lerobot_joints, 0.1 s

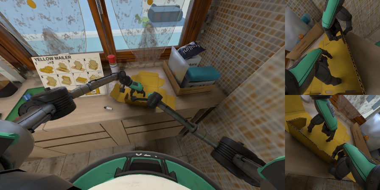R joints 24 19 -54 102 0 -80 58, 441 -26 33, 0 -1 -100, 100 -4 0, 2, tips 17 33 106, 20 57 108, 6 44 65, -9 40 58, -22 40 52. L joints 58 24 -75 57 100 -54 -67, 527 64 16, 2 -1 -100, -12 99 -1, 53, tips 16 1 124, 15 -90 125, 6 -43 70, -10 -41 62, -21 -40 56. Torso joints 423. Base. Head 3 50. Camera 74 4 578, 64 4 -77, 6 -100 0
{"right_j1.pos": 24.3, "right_j2.pos": 19.4, "right_j3.pos": -53.8, "right_j4.pos": 101.8, "right_j5.pos": -0.2, "right_j6.pos": -80.4, "right_j7.pos": 57.8, "right_grip.pos": 2, "right_thumb_x.pos": 17.1, "right_thumb_y.pos": 33.4, "right_thumb_z.pos": 106.0, "right_index_x.pos": 20.3, "right_index_y.pos": 57.0, "right_index_z.pos": 108.0, "right_middle_x.pos": 6.4, "right_middle_y.pos": 44.4, "right_middle_z.pos": 64.7, "right_ring_x.pos": -9.3, "right_ring_y.pos": 40.3, "right_ring_z.pos": 57.8, "right_little_x.pos": -21.6, "right_little_y.pos": 40.1, "right_little_z.pos": 52.5, "left_j1.pos": 57.9, "left_j2.pos": 24.4, "left_j3.pos": -75.1, "left_j4.pos": 57.1, "left_j5.pos": 99.8, "left_j6.pos": -54.0, "left_j7.pos": -66.8, "left_grip.pos": 55, "left_thumb_x.pos": 15.6, "left_thumb_y.pos": 1.0, "left_thumb_z.pos": 123.9, "left_index_x.pos": 15.0, "left_index_y.pos": -90.3, "left_index_z.pos": 125.1, "left_middle_x.pos": 6.2, "left_middle_y.pos": -43.3, "left_middle_z.pos": 69.5, "left_ring_x.pos": -10.1, "left_ring_y.pos": -40.7, "left_ring_z.pos": 62.0, "left_little_x.pos": -21.2, "left_little_y.pos": -39.7, "left_little_z.pos": 56.1, "t1.pos": 422.7, "forward.pos": 0.0, "left.pos": 0.0, "turn_left.pos": 0.0, "pan.pos": 3.4, "tilt.pos": 50.2}

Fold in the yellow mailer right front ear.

{"right_j1.pos": 25.4, "right_j2.pos": 19.0, "right_j3.pos": -53.0, "right_j4.pos": 103.1, "right_j5.pos": 1.1, "right_j6.pos": -82.9, "right_j7.pos": 56.5, "right_grip.pos": 6, "right_thumb_x.pos": 17.1, "right_thumb_y.pos": 30.4, "right_thumb_z.pos": 106.0, "right_index_x.pos": 20.3, "right_index_y.pos": 59.0, "right_index_z.pos": 107.0, "right_middle_x.pos": 6.4, "right_middle_y.pos": 44.4, "right_middle_z.pos": 65.7, "right_ring_x.pos": -9.4, "right_ring_y.pos": 40.1, "right_ring_z.pos": 58.1, "right_little_x.pos": -21.0, "right_little_y.pos": 40.7, "right_little_z.pos": 52.4, "left_j1.pos": 56.6, "left_j2.pos": 23.0, "left_j3.pos": -74.8, "left_j4.pos": 53.6, "left_j5.pos": 100.6, "left_j6.pos": -53.8, "left_j7.pos": -69.8, "left_grip.pos": 51, "left_thumb_x.pos": 15.3, "left_thumb_y.pos": -3.5, "left_thumb_z.pos": 124.8, "left_index_x.pos": 14.9, "left_index_y.pos": -90.4, "left_index_z.pos": 126.0, "left_middle_x.pos": 6.2, "left_middle_y.pos": -43.3, "left_middle_z.pos": 70.7, "left_ring_x.pos": -10.1, "left_ring_y.pos": -40.8, "left_ring_z.pos": 64.0, "left_little_x.pos": -21.3, "left_little_y.pos": -39.7, "left_little_z.pos": 57.6, "t1.pos": 422.1, "forward.pos": 0.0, "left.pos": -0.2, "turn_left.pos": 0.0, "pan.pos": 3.4, "tilt.pos": 50.2}
